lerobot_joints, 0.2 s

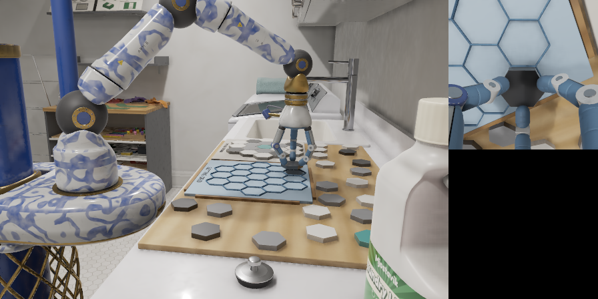R joints -33 38 -14 84 10 60 -14, 545 213 59, 0 1 -100, 86 50 0, 37, tips 0 -26 146, 24 13 146, -23 12 146. Torso joints 586. Base. Camera 526 -784 328, -16 96 -24, 99 17 0
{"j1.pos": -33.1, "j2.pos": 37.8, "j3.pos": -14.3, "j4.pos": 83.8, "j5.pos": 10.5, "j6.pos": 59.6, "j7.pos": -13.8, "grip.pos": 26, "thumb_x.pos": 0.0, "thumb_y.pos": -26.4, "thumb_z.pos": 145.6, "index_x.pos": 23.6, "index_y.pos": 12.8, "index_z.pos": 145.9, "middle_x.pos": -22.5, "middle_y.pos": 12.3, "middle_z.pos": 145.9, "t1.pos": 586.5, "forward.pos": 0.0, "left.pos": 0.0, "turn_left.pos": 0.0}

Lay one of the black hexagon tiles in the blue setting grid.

{"j1.pos": -33.1, "j2.pos": 38.0, "j3.pos": -14.4, "j4.pos": 83.4, "j5.pos": 10.6, "j6.pos": 59.4, "j7.pos": -13.4, "grip.pos": 16, "thumb_x.pos": 0.0, "thumb_y.pos": -9.9, "thumb_z.pos": 138.1, "index_x.pos": 1.1, "index_y.pos": 0.3, "index_z.pos": 133.4, "middle_x.pos": 0.0, "middle_y.pos": -0.2, "middle_z.pos": 133.3, "t1.pos": 586.5, "forward.pos": 0.2, "left.pos": 0.0, "turn_left.pos": 0.0}
